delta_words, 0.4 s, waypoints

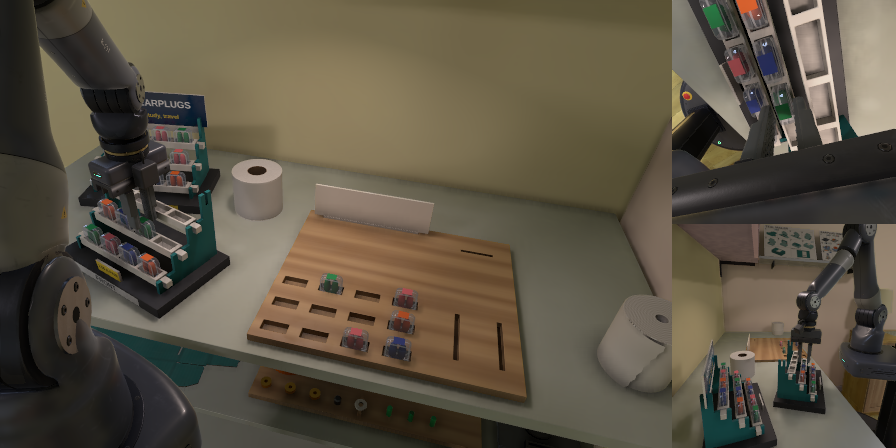R -306 462 650, -1 100 0, 53 0 85, 22. Base. Camera 1320, 3 58 82, 100 -5 0

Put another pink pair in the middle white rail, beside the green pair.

R right 21 up 57 near 10 tipaway 0 open 7 B500500500
